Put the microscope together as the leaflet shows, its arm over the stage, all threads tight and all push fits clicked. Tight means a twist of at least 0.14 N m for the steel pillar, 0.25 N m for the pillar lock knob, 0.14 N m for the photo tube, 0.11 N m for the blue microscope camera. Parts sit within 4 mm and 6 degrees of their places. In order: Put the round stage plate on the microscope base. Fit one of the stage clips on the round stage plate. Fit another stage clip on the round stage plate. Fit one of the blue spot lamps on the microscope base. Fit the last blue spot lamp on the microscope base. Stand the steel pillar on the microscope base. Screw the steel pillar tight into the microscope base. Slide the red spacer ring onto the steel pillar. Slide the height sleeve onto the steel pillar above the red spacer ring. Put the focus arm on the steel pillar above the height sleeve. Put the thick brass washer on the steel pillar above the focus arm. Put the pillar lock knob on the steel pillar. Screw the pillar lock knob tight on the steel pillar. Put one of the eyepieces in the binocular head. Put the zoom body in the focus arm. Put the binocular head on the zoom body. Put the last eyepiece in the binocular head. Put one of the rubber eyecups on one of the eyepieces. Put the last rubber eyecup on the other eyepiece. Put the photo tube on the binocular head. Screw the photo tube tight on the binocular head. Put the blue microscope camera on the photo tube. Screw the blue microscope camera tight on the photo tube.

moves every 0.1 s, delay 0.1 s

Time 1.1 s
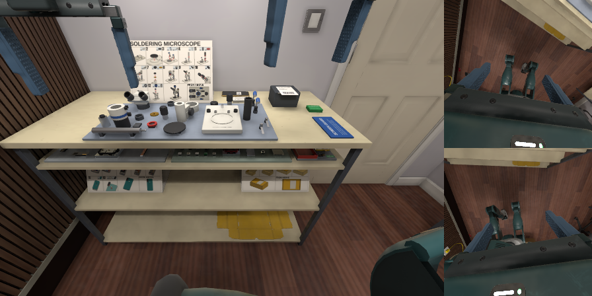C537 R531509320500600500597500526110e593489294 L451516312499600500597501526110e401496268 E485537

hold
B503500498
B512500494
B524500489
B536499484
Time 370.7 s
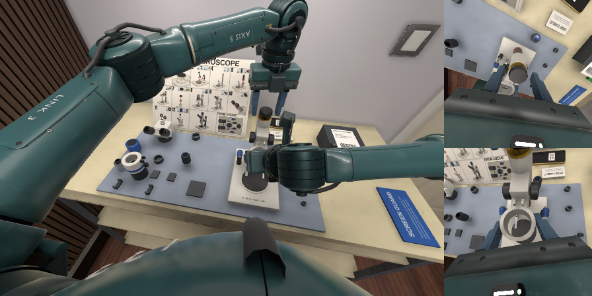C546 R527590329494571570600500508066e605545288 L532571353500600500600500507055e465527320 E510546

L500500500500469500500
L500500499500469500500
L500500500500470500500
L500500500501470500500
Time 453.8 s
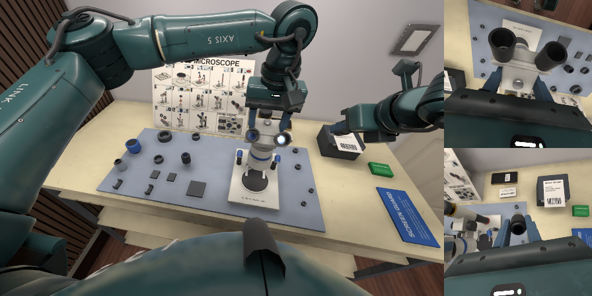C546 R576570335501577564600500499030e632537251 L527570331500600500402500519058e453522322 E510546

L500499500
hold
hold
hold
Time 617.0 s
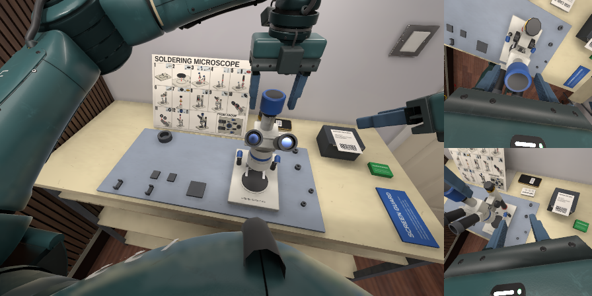C546 R570551318475571566593500536048e633534229 L525552331500600501600500504071e453516319 E510546

L500500500500469500500
L500500500500469500500
L500500500500470500500
L500500500500470499500
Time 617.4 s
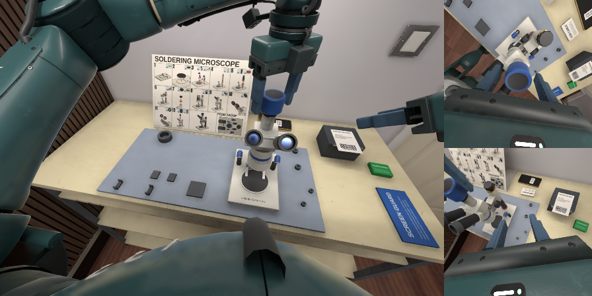C546 R570551318475571566593500536048e633534229 L525552330499600501587500549071e453514319 E510546

L500500501500469499500
L499499501500469500500
L500500500500469500500
L500500499500469500500
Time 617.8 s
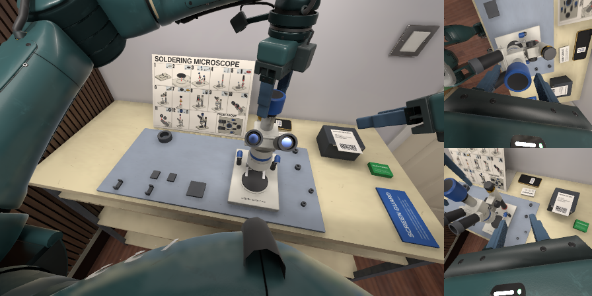C546 R570551318475571566593500536048e633534229 L525552331500600500557500582071e453513318 E510546

L500500500500469500500
L500500500500470500500
L500500500500470500500
L500500500500469499500
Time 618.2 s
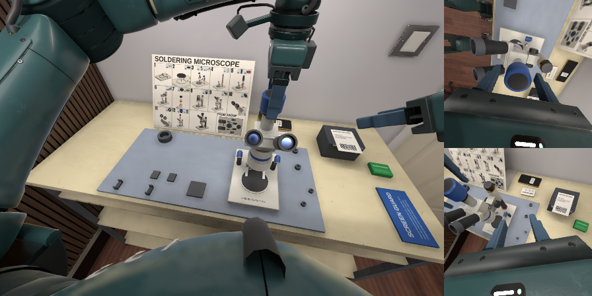C546 R570551318475571566593500536048e633534229 L525552330499600500514500599071e452511317 E510546

L500500500500469499500
L500500500500469500500
L501500500500469500500
L501500499500476500500
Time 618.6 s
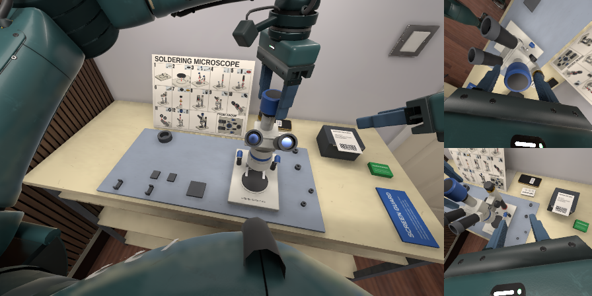C546 R570551318475571566593500536048e633534229 L525552330500600500467500595071e452509317 E510546

L500500500500489500500
hold
hold
hold
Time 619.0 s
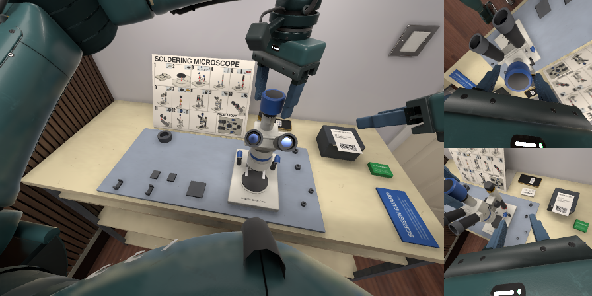C546 R570551318475571566593500536048e633534229 L525552330500600500448500585071e452508316 E510546

hold
L499500500
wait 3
L500500500500500500493
hold
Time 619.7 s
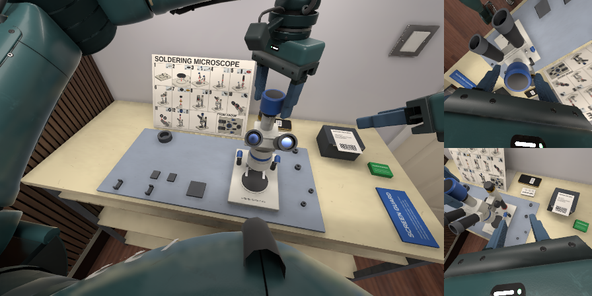C546 R570551318475571566593500536048e633534229 L525552330500600500448500585071e452508316 E510546

hold
L500500500500500500493
hold
L500500500500500500493
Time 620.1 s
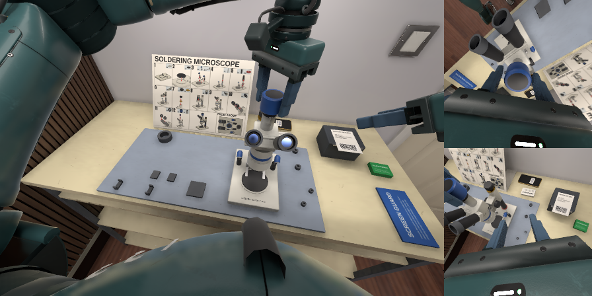C546 R570551318475571566593500536048e633534229 L525552330500600500448500585057e452508316 E510546

hold
L500500500500500500493
hold
L500500500500500500493
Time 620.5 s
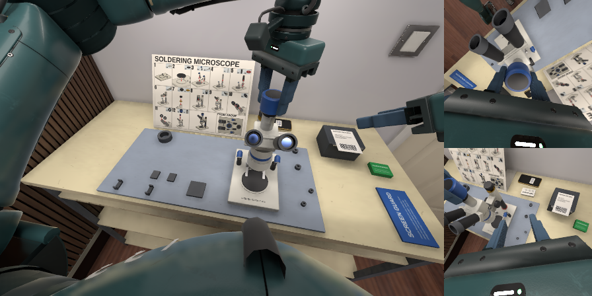C546 R570551318475571566593500536048e633534229 L525552330500600500448500585047e452508316 E510546

hold
hold
L500500500500500500504
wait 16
L500500500500509500500
L500500500500525500500
L500500500500536500500
